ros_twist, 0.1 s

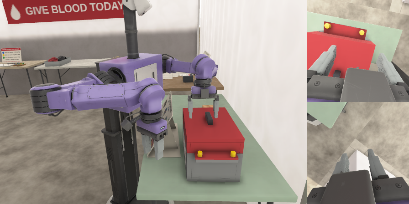R 419 -380 318, 0 0 -100, 98 -18 0, 45. L 477 -84 346, 11 -18 -98, -87 -49 0, 94. Base. Camera 766 -859 724, -54 76 -36, 83 56 -5

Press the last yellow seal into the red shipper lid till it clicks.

right_twist: {linear: {x: 0.000, y: 0.000, z: 0.000}, angular: {x: 0.00, y: 0.00, z: 0.00}}
right_gripper: {position: 0.045}
left_twist: {linear: {x: -0.001, y: 0.005, z: 0.009}, angular: {x: 0.00, y: 0.00, z: 0.00}}
left_gripper: {position: 0.094}
cmd_vel: {linear: {x: 0.000, y: 0.000}, angular: {z: 0.00}}
